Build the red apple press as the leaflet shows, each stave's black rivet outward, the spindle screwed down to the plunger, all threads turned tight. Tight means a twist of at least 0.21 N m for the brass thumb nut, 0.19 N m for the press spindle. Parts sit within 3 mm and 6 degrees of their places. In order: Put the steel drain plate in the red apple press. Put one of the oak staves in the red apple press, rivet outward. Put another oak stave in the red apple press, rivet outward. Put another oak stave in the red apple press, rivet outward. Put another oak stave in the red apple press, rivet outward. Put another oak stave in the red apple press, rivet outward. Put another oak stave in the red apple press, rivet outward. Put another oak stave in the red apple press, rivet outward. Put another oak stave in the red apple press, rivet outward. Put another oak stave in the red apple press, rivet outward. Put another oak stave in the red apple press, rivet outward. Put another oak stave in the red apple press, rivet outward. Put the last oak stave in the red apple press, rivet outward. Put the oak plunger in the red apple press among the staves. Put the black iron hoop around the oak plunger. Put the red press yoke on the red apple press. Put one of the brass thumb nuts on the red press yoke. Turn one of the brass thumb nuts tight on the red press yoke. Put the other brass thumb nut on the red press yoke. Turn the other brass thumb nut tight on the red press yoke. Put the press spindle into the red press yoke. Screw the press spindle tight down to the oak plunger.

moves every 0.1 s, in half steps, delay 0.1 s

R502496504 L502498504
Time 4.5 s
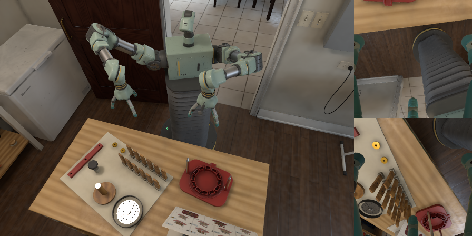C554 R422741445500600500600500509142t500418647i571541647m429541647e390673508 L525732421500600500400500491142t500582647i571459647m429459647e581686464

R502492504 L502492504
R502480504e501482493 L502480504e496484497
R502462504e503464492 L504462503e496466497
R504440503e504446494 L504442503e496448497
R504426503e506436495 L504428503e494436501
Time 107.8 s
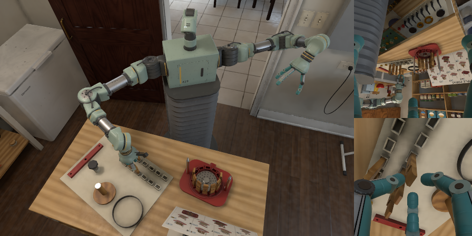C554 R428779377500600501441500419028t500478646i519511646m481510646e383708430 L633728465451582469581529449142t500582647i571459647m429459647e646717541

R498542501
R498546501
R499534503
hold
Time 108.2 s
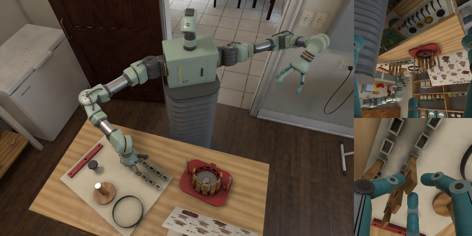C554 R428786377500600501441500419028t500478646i519511646m481510646e384710429 L633728465451582469581529449142t500582647i571459647m429459647e646717541

R499506503
Rt500503500i497499500m503499500
Rt500504500i496498500m504498500
Rt500504500
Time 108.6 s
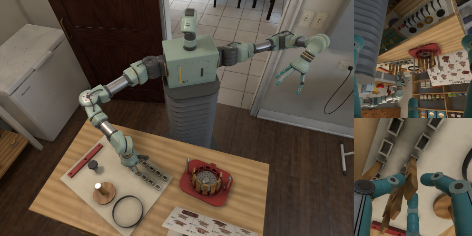C554 R428787377500600501441500419025t500479646i518510646m482510646e384711429 L633728465451582469581529449142t500582647i571459647m429459647e646717541

Rt500504500i496498500m504498500
Rt500504500i496498500m504498500
Rt500504500i496498500m504498500
Rt500504500i496498500m504498500
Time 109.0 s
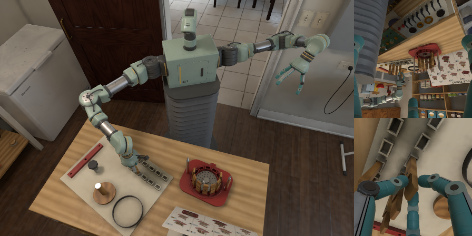C554 R428787377500600501441500419016t500484646i514508646m486508647e384711429 L633728465451582469581529449142t500582647i571459647m429459647e646717541

Rt500499500i498499500m499500500
Rt500505497i494496496m507495496
Rt500511494i488492492m513491491
Rt500516492i484489489m518488488
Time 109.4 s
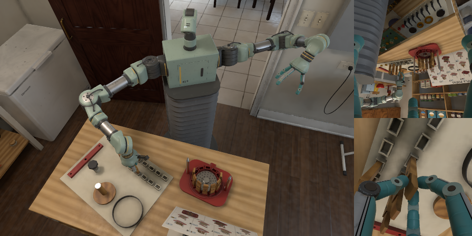C554 R428787377500600501441500419011t500485646i510507645m489507646e384711429 L633728465451582469581529449142t500582647i571459647m429459647e646717541

Ri488490492m514490491
Rt500514493i494492495m506492495
Rt500511495i498494498m503493498
Ri498493498
Rt500512494m502492497
Ri498492497
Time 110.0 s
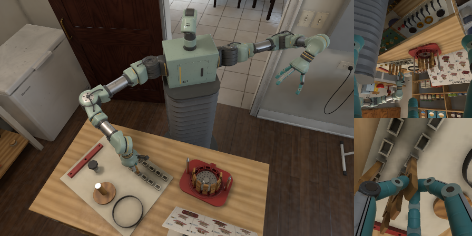C554 R428787377500600501441500419006t500485646i507506644m494506644e384711429 L633728465451582469581529449142t500582647i571459647m429459647e646717541

R499492503
R499458503498504501500
R501418502498516501500
R506384504498550501500t500514493i499492497m501491497
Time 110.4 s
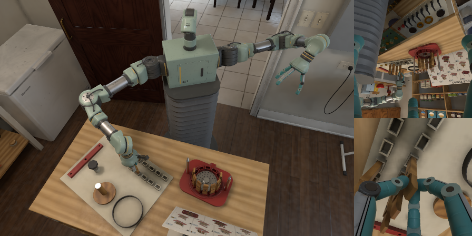C554 R428786377500600501441500419006t500485646i507506644m493506644e384711429 L633728465451582469581529449142t500582647i571459647m429459647e646717541

R517368507500588500500
R533366512500618500500
R549370518500632500500i500492498m500491498
R568382524501638502500t500515492i498490497m502490497 L499498503
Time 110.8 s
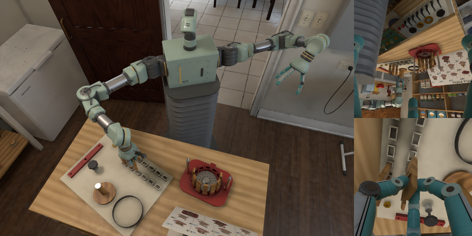C554 R430768378500600500416500445006t500485646i507506644m493506644e383705430 L633728465451582469581529449142t500582647i571459647m429459647e646717541

R584392529501640502500t500517491i497489496m503489496
R598408535501640502500t500518490i495488495m505487494
R609420539501640502500t500517491
R617432542499642503500i496488495
